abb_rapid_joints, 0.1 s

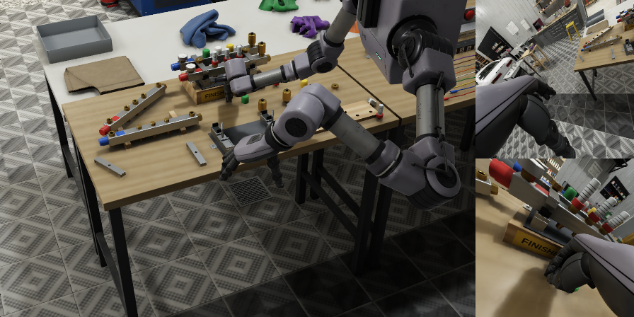R joints 7 23 61 -19 -70 97, 394 -593 38, -1 -6 -100, -5 -100 6, 0, tips 15 39 124, 21 55 125, 5 54 125, -12 42 56, -28 40 51. L joints 23 63 119 80 -86 -3, 480 400 458, 0 0 -100, -82 57 0, 96, tips 15 12 123, 26 -105 124, 5 -106 125, -16 -106 122, -40 -102 103. Torso joints 704. Base. Camera 685 1448 1335, -12 -78 -61, -99 16 -1
T_ROB_R: MoveAbsJ [6.6,23.3,61.4,-18.7,-69.7,96.6], vmax, fine, tool0;
T_ROB_R: g_MoveTo 0.1;
T_ROB_R: Set_thumb [14.9,39.1,123.7];
T_ROB_R: Set_index [21.1,54.6,125.0];
T_ROB_R: Set_middle [5.0,53.9,124.5];
T_ROB_R: Set_ring [-11.7,42.1,56.0];
T_ROB_R: Set_little [-27.6,39.7,51.4];
T_ROB_L: MoveAbsJ [23.0,62.7,118.9,80.2,-86.2,-3.4], vmax, fine, tool0;
T_ROB_L: g_MoveTo 96.0;
T_ROB_L: Set_thumb [15.0,12.0,123.1];
T_ROB_L: Set_index [25.9,-105.4,124.4];
T_ROB_L: Set_middle [5.0,-106.2,125.3];
T_ROB_L: Set_ring [-16.1,-106.3,121.7];
T_ROB_L: Set_little [-39.7,-102.0,103.2];
Set_torso [703.5];
Set_base [0.0,0.0,0.0];

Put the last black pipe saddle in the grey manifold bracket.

T_ROB_R: MoveAbsJ [6.5,23.4,62.0,-18.5,-70.1,96.4], vmax, fine, tool0;
T_ROB_R: g_MoveTo 0.0;
T_ROB_R: Set_thumb [16.9,54.9,117.7];
T_ROB_R: Set_index [20.1,45.7,121.3];
T_ROB_R: Set_middle [5.0,46.8,120.9];
T_ROB_R: Set_ring [-11.5,41.4,56.4];
T_ROB_R: Set_little [-27.5,39.9,50.9];
T_ROB_L: Set_thumb [15.0,11.9,123.1];
Set_base [0.1,0.1,0.0];
